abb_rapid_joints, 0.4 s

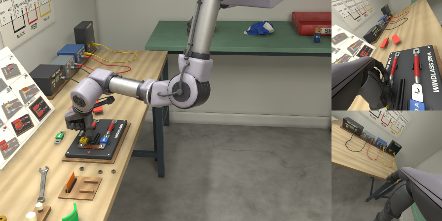R joints -26 60 114 35 -44 31, 407 -474 183, 0 0 -100, 100 0 0, 96, tips 15 -12 123, 26 105 124, 5 106 125, -16 106 122, -40 102 103. L joints -2 16 92 35 -58 -31, 451 324 34, -2 0 -100, -89 45 2, 5, tips 15 -32 108, 22 -60 109, 5 -44 74, -11 -40 66, -27 -38 59. Torso joints 638. Base. Camera -372 1160 704, 46 -76 -46, -86 -50 -3
T_ROB_R: MoveAbsJ [-26.2,60.3,114.3,34.5,-43.8,31.0], vmax, fine, tool0;
T_ROB_R: g_MoveTo 96.0;
T_ROB_R: Set_thumb [15.0,-12.1,123.1];
T_ROB_R: Set_index [25.9,105.4,124.4];
T_ROB_R: Set_middle [5.0,106.3,125.3];
T_ROB_R: Set_ring [-16.1,106.2,121.7];
T_ROB_R: Set_little [-39.7,102.0,103.2];
T_ROB_L: MoveAbsJ [-1.9,16.3,91.8,34.7,-58.2,-31.2], vmax, fine, tool0;
T_ROB_L: g_MoveTo 4.9;
T_ROB_L: Set_thumb [15.1,-32.0,108.3];
T_ROB_L: Set_index [22.1,-60.2,109.3];
T_ROB_L: Set_middle [5.0,-43.6,73.9];
T_ROB_L: Set_ring [-11.3,-40.3,66.1];
T_ROB_L: Set_little [-27.1,-37.9,59.1];
Set_torso [638.4];
Set_base [0.0,0.0,0.0];

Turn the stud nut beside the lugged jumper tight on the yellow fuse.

T_ROB_R: MoveAbsJ [-26.0,60.1,114.3,34.5,-44.0,30.9], vmax, fine, tool0;
T_ROB_L: MoveAbsJ [-4.2,1.0,88.9,-20.7,-53.5,37.4], vmax, fine, tool0;
T_ROB_L: Set_thumb [15.1,-32.6,108.2];
T_ROB_L: Set_index [21.8,-60.3,109.2];
T_ROB_L: Set_middle [5.0,-43.7,73.5];
T_ROB_L: Set_ring [-11.4,-39.7,65.4];
T_ROB_L: Set_little [-27.2,-37.8,59.2];
Set_base [0.1,0.0,0.0];
